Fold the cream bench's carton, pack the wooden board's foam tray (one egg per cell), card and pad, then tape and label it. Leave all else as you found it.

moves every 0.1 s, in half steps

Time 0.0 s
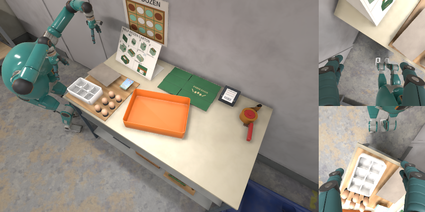C556 R325730483500600500509500600126t500425646i512574647m488574647e310692413 L368727579499600500491500400126t500575645i512426647m488426647e319692629

hold
R500494500e507504502 L500494500e504504502
R499482501e520510503 L499482499e513508502
R499470501e525506506 L499468501e518504502
R500456500501500499500e524496508 L500456500500500500500e518494499
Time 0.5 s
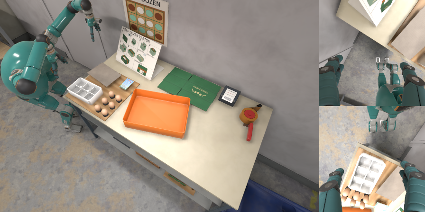C556 R324725483500600500509500600126t500425646i512574647m488574647e313693414 L368721579499600500491500400126t500575645i512426647m488426647e322693629

R500446500e521486510 L499446499e517484495
R499448499e514478512 L497448500e511478495
R500454500e510474510 L499454501500500500500e506472494
R500460500499500499500e505472509 L500458500e500468497
R500458500e504472507 L500458500e499462496
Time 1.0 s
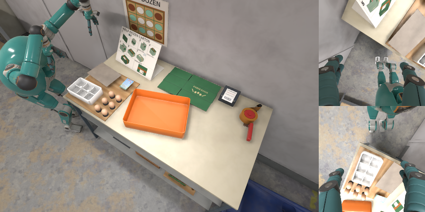C556 R324712483501600500508500600126t500425646i512574647m488574647e316687416 L368709579500600500492500400126t500575645i512426647m488426647e324686628

R499462501e503472506 L500462500e496462498
R499462501e503472506 L500462500e494460497
R500462500e503476506 L501462499e494460497
R503470500501500501500e501480504 L503470500e496462498
R504486499e500488500 L504488499e496474501
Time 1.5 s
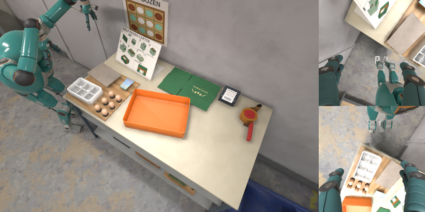C556 R324702483500600500508499600126t500425646i512574647m488574647e317680418 L368698579500600500491500400126t500575645i512426647m488426647e323675627

R504500499500500503500e501498501 L504502499
Re501502501
hold
L499494501500500500500
hold
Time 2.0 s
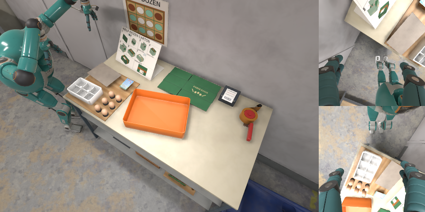C556 R325702483499600500508500600126t500425646i512574647m488574647e317680417 L368699579499600500491500400126t500575645i512426647m488426647e323675627

B500498501
B500493504
B501486508
B501482510
B501484509
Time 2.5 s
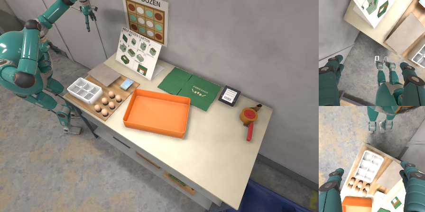C556 R326702479499600500506500600126t500425646i512574647m488574647e319680414 L367699575499600500494500400126t500575645i512426647m488426647e321675623

hold
B500498501
R500498508
B500499501
B500497502
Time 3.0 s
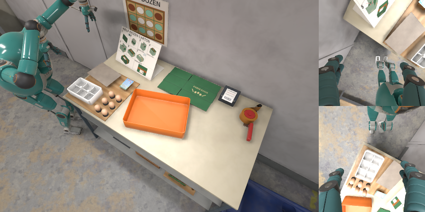C556 R326702478499600500505500600126t500425646i512574647m488574647e320680412 L366699575499600500495500400126t500575645i512426647m488426647e320674622

B500495503
B501495503
B501494503
L500500500 B500494503
B500493504
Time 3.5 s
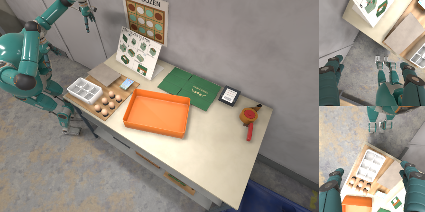C556 R326702476499600500504500600126t500425646i512574647m488574647e321680410 L366699573499600500496500400126t500575645i512426647m488426647e319675620

B500492505
B501491505
B501491505
B501491505
B500490505
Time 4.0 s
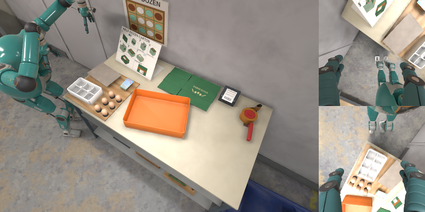C556 R327702473499600500502500600126t500425646i512574647m488574647e323680407 L365699571499600500497500400126t500575645i512426647m488426647e317675616

B500490506
B500490506
B501490506
B501489506
B501489506
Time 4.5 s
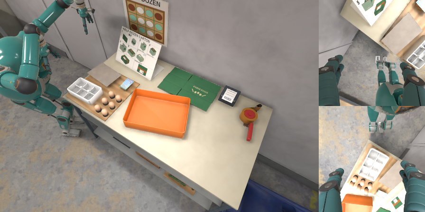C556 R328702469499600500500500600126t500425646i512574647m488574647e326679403 L363699568499600500500500400126t500575645i512426647m488426647e314674612

B500490506
B500490506
B501490506
B501490506
B501490505
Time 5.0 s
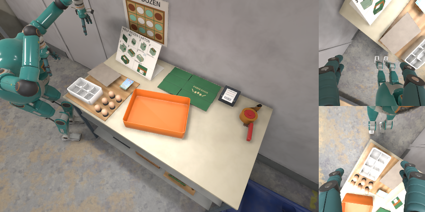C556 R329702465499600500498500600126t500425646i512574647m488574647e328679400 L362699565499600500502500400126t500575645i512426647m488426647e312674608

B500491505
B500492505
B500493504
B501493504
B501493504
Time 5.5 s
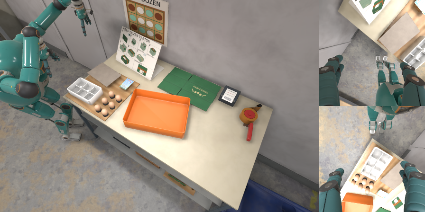C556 R330702462499600500496500600126t500425646i512574647m488574647e330679397 L361699563499600500504500400126t500575645i512426647m488426647e311674605

B500494503
B500495502
B500496502
B500497502
hold
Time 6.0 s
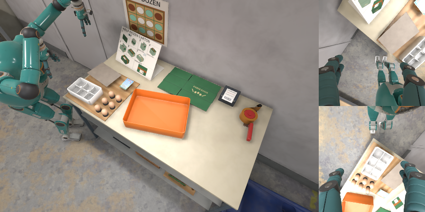C556 R330702461499600500495500600126t500425646i512574647m488574647e332679395 L361699561499600500505500400126t500575645i512426647m488426647e310674603

hold
hold
hold
hold
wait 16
B499499502
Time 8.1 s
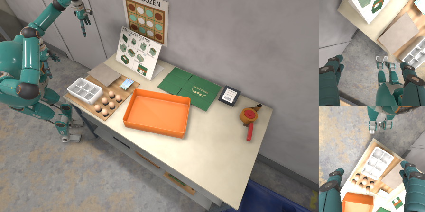C556 R330702461499600500495500600126t500425646i512574647m488574647e332679395 L361699561499600500505500400126t500575645i512426647m488426647e310674603

B497496505
B495491510
B493487514
B491484518
B489481522
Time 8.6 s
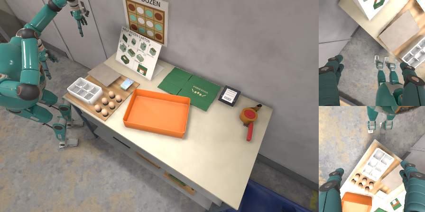C556 R329702459499600500490500599126t500425646i512574647m488574647e333679393 L354699561499600500510500400126t500575645i512426647m488426647e302674600

B487478526
B486475530
B484471533
B483469535
B482467538
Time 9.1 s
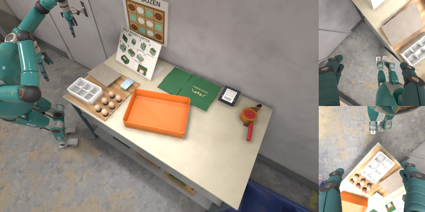C556 R324702454499600500478500598126t500425646i512574647m488574647e336679390 L337699558499600500522500402126t500575645i512426647m488426647e282674592

B481465540
B480464542
B479462543
B479461544
B479461545
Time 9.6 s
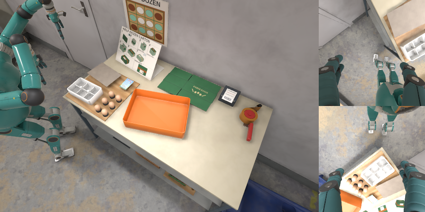C556 R320702446499600500462500593126t500425646i512574647m488574647e342679385 L315699551499600499538500407126t500575645i512426647m488426647e255674575

B479462545
B479462544
B479462543
B480463542
B481465540
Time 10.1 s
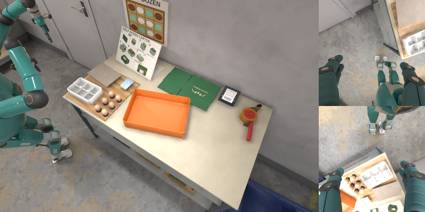C556 R316702438499600500447500585126t500425646i512574647m488574647e349679381 L294699540500600499553500415126t500575645i512426647m488426647e231674554

B482467538
B483469536
B484472533
B485475530
B487477527
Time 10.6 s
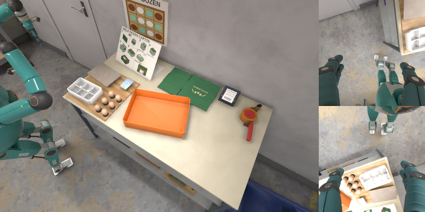C556 R315702431499600500437500577126t500425646i512574647m488574647e354679379 L279699530500600499563500423126t500575645i512426647m488426647e214674535

B489480523
B491484519
B493488514
B495491510
B497495506
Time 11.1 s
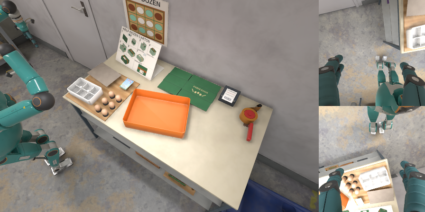C556 R314702428499600500432500573126t500425646i512574647m488574647e357679379 L273699525500600499568500426126t500575645i512426647m488426647e207674525

hold
B500499500
B501497500
B502495501
B503494501
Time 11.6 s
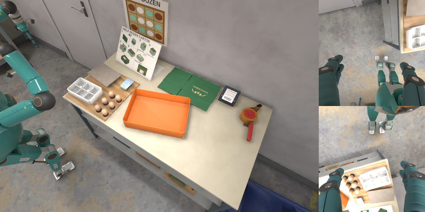C556 R316702428499600500432500573126t500425646i512574647m488574647e359679378 L274699524500600499568500427126t500575645i512426647m488426647e208674523

B504492500
B504491500
B505489501
B506487502
B507486502
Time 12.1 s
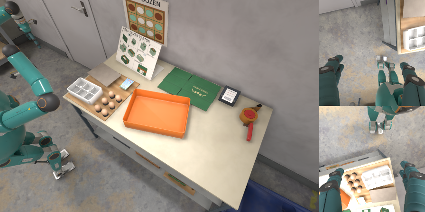C556 R322702426499600500432500573126t500425646i512574647m488574647e364679376 L280699522500600499568500427126t500575645i512426647m488426647e213674521

B508485501
B508483501
B509482502
B510480502
B510479502
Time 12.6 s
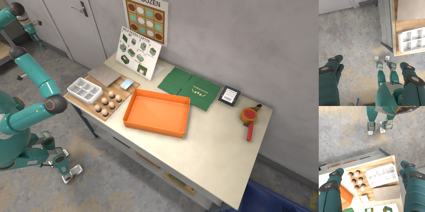C556 R332702422499600500431500573126t500425646i512574647m488574647e374679374 L289699519500600499569500427126t500575645i512426647m488426647e222674517

B511477502
B512476502
B512475502
B513474502
B514472502
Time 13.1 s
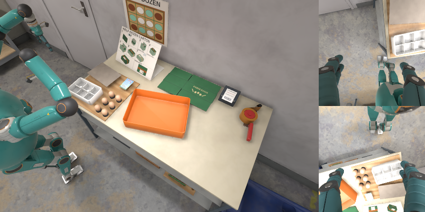C556 R344702418499600500431500572126t500425646i512574647m488574647e389679369 L301699514500600499569500428126t500575645i512426647m488426647e235674512

B514471503
B514470503
B515469503
B516468503
B516467503
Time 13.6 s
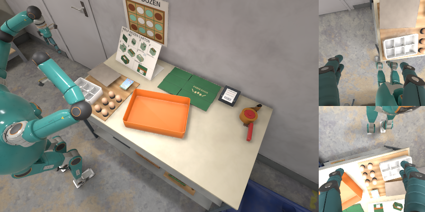C556 R363702412499600500430500571126t500425646i512574647m488574647e406679364 L319699508500600499570500429126t500575645i512426647m488426647e251674505

B517466503
B517465503
B517464503
B518464503
B518463503
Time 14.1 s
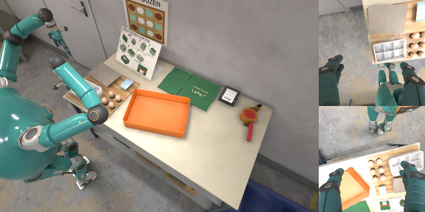C556 R384702406499600500429500570126t500425646i512574647m488574647e427679359 L338699501500600499571500429126t500575645i512426647m488426647e270674498

B519462503
B519462504
B519462504
B519461503
B519460503
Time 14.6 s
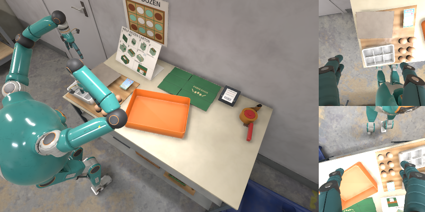C556 R404702400499600500428500570126t500425646i512574647m488574647e450679353 L357699495500600499572500430126t500575645i512426647m488426647e291674490

B519460504
B520460504
B520460503
B520460503
B520460504
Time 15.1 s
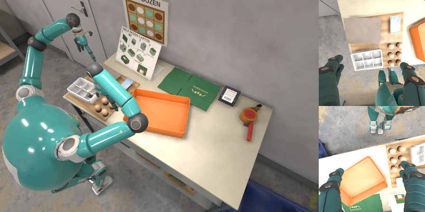C556 R429702393499600500427500568126t500425646i512574647m488574647e473679347 L381699487500600499573500431126t500575645i512426647m488426647e313674482

B520460504
B520460504
B519460503
B519460503
B520460504
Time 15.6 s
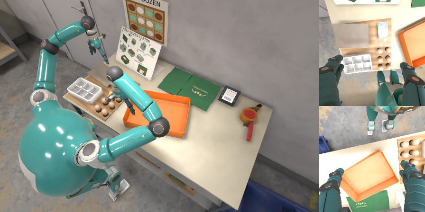C556 R452702387499600500426500567126t500425646i512574647m488574647e497679342 L403699480500600499574500432126t500575645i512426647m488426647e335674475

B520460504
B519461503
B519462503
B518462504
B518463504
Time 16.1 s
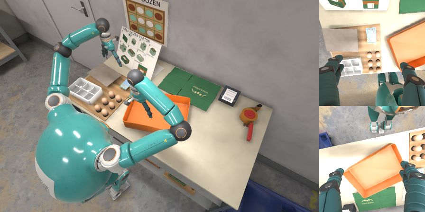C556 R474702382499600500425500566126t500425646i512574647m488574647e520679337 L424699474500600499575500433126t500575645i512426647m488426647e356674468

B518464503
B518464503
B517465503
B517466503
B516467503
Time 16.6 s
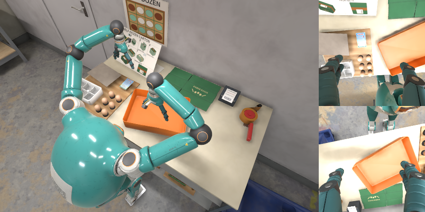C556 R495702377499600500424500566126t500425646i512574647m488574647e541679333 L443699469500600499575500434126t500575645i512426647m488426647e376674461

B516467503
B515468503
B515470503
B514471502
B514472502
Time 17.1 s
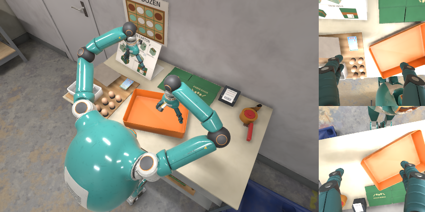C556 R513702373499600500424500565126t500425646i512574647m488574647e560679329 L460699464500600499576500435126t500575645i512426647m488426647e393674456

B513473502
B512475503
B512476502
B512477502
B511478502
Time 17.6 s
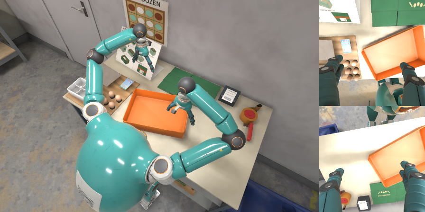C556 R527702371499600500423500564126t500425646i512574647m488574647e575679327 L474699461500600499577500436126t500575645i512426647m488426647e407674452

B510480502
B509482502
B508483501
B507484501
B507486501
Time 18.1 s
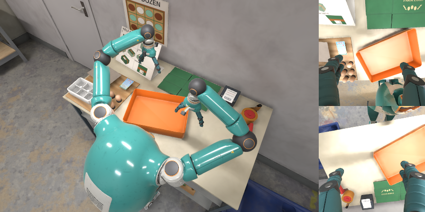C556 R537702368499600500423500564126t500425646i512574647m488574647e586679325 L483699459500600499577500436126t500575645i512426647m488426647e417674449

B506487501
B505489501
B505490501
B504492501
B503494501
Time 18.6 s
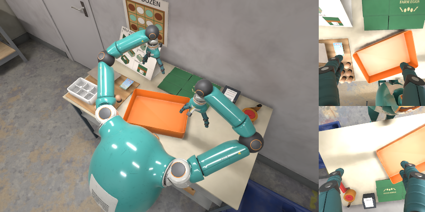C556 R543702367499600500423500563126t500425646i512574647m488574647e592679324 L489699457499600499577500437126t500575645i512426647m488426647e423674447

B502496501
B502497500
hold
hold
hold
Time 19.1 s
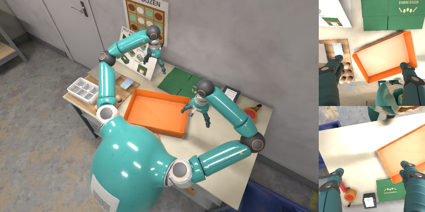C556 R544702367499600500423500563126t500425646i512574647m488574647e594679324 L490699457500600499577500437126t500575645i512426647m488426647e425674447

R520512509504498499500t500501500i500499500m500499500e506498475 L505508514502502496500t500498500i500502500m500502500e497498500
R545528521510496499500t500505500i500495500m500495500e513496449 L515516530503506492500t500490500i500510500m500510500e496494498
R563542531516496499500e516496432 L523522542506508489500t500488500i500512500m500512500e493492496
R573548536518496499500t500504500i500496500m500496500e516508435 L526524547509510489500t500489500i500511500m500511500e494496497
R573550541520494498500t500504500i500496500m500496500e515524452 L526526553510512488500t500492500i500511500m500511500
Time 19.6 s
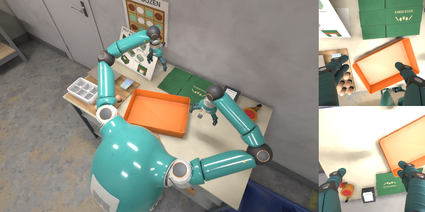C556 R559712375500599512421493560120t500431646i512568647m488568647e597680311 L495704467508600504573497431105t500562646i512439647m488439647e424673447

R567550550520494498500t500502501i500498501m500498501 L528530556513514488500t500494500i500511500m500511500
R561554558520494498500t500512503i500491502m500491502 L530534557514514489500t500495500i500511500m500511500
R556554565520494498500t500501500i500499500m500499500 L530532557516516490500t500494500i500511500m500511500
R551556571520496498500t500511501i500491501m500491501 L525534556517518492500t500493500i500511500m500511500
R545556573520496498500t500495497i500503498m500503498 L524536554517518495500t500492500i500511500m500511500
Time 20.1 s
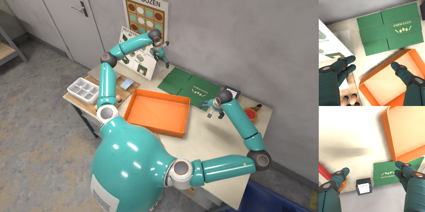C556 R575727393501596529417484554103t500440647i512560648m488560648e600690308 L503713483518597515561501421079t500552646i512456647m488456647e426679449

R541556577520494498500t500504500i500497500m500497500 L523538553518520496500t500491500i500512500m500512500
R541554577520494498500t500493498i500505498m500505498 L521540551520520498500t500491500i500510500m500510500
R539554579520496498500i500504499m500504499 L519544551521520499500t500491500i500505500m500505500
R535554580521496499500t500495499 L517548550520522500500t500492500i500503500m500503500
R529554583521496499500 L514548550520524503500t500494500
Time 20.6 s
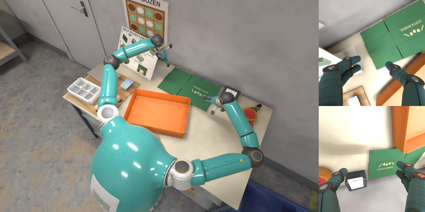C556 R586742414500589546414477546114t500433645i512565647m488565647e601702315 L509725498523593528544516412055t500539646i512467647m488467647e428685451

R523552583518496499500 L513550548521522505500t500494499i500507499m500507499
R516552587518494499500 L513552548521522505500t500497500i500501500m500501500
R508550589521494499500 L510552548520522506500t500493499i500504499m500504499
R501546591521496499500 L509552547518520508500t500497500i500498500m500498500
R498544590520496498500 L509556544518520508500
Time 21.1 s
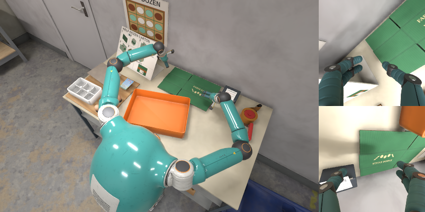C556 R590756439499580561412471537115t500433645i512565647m488565647e597715327 L512739511525588540523535409045t500532645i512470646m488470646e431692452

R497538581518496499500 L503556541520524509500
R496530562514498500500 L498556535521526510500
R496514534 L492554527521530513500
L488552517521534513500
L480548508519534515500
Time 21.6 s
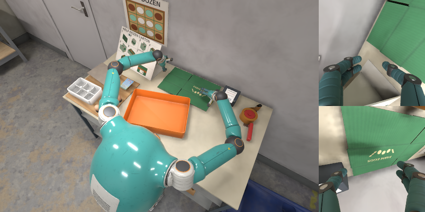C556 R589761450498575567411468533115t500433645i512565647m488565647e592721336 L511753519527583549497551414047t500533646i512469646m488469646e430699453

L476546504517532515500
L476544501514526512500
L480538500511522509500
L489522500506512506500
hold
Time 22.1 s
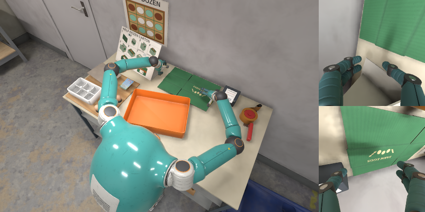C556 R589761450498575567411468533115t500433645i512565647m488565647e592721336 L505763520530580552472559424047t500533646i512469646m488469646e424702453

L501500499500500500500
hold
R499506501 L500504500
R500528500e499506499 L500524497
R500552500 L502546496
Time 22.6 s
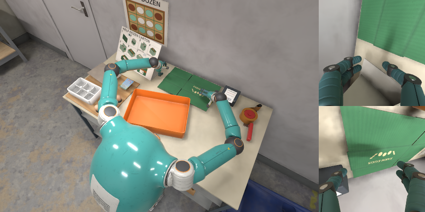C556 R589765450498575567411468533115t500433645i512565647m488565647e592722336 L505767519530580552473559424047t500533646i512469646m488469646e424703454

R500558500 L503552494500502500500
R499554501 L503548494
R497534503 L506534494
R494518503 L507522493
R487508507 L510514493t500502500
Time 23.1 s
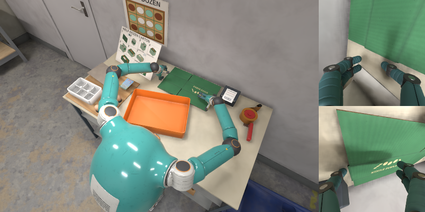C556 R589774450499574567411469533116t500432645i512565647m488565647e590727337 L507776518530580552472560425043t500529645i512469646m488469646e426708454

R483508511t500503500 L513510490t500504501
R490492507503496506500t500508502i500496501m500496501 L510508493t500506501
R499472499505494509500t500515503i500491502m500491502 L507508496t500511502i500497500m500497500
R503452497505494509500i500491502m500491502 L507506496t500513502
R497444500504494507500t500507501i500498500m500498500 L509506495t500515502i500497500m500497500
